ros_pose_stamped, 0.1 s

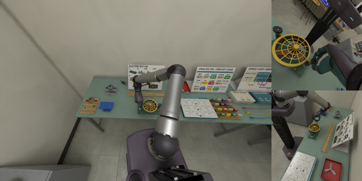R 445 20 138, 0 0 -100, -100 1 0, 20, tips 15 26 124, 25 62 126, 6 61 125, -10 43 56, -22 42 51. Base. Head -10 52. Camera 17 140 901, 61 -11 -79, -17 -99 0
pose: {position: {x: 0.4451, y: 0.0198, z: 0.1377}, orientation: {x: 0.705, y: -0.709, z: 0.000, w: 0.001}}
gripper: {position: 0.0204}
thumb: {thumb_x: 0.0149, thumb_y: 0.0262, thumb_z: 0.1244}
index: {index_x: 0.0248, index_y: 0.0622, index_z: 0.1260}
middle: {middle_x: 0.0059, middle_y: 0.0610, middle_z: 0.1251}
ring: {ring_x: -0.0100, ring_y: 0.0431, ring_z: 0.0559}
little: {little_x: -0.0218, little_y: 0.0419, little_z: 0.0511}
base: {forward: 0.0000, left: 0.0000, turn_left: 0.000}
head: {pan: -0.173, tilt: 0.907}

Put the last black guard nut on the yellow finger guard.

pose: {position: {x: 0.4438, y: 0.0215, z: 0.1299}, orientation: {x: 0.708, y: -0.706, z: -0.001, w: 0.002}}
gripper: {position: 0.0057}
thumb: {thumb_x: 0.0180, thumb_y: 0.0432, thumb_z: 0.1201}
index: {index_x: 0.0218, index_y: 0.0482, index_z: 0.1210}
middle: {middle_x: 0.0055, middle_y: 0.0564, middle_z: 0.1228}
ring: {ring_x: -0.0101, ring_y: 0.0433, ring_z: 0.0557}
little: {little_x: -0.0214, little_y: 0.0419, little_z: 0.0512}
head: {pan: -0.171, tilt: 0.905}
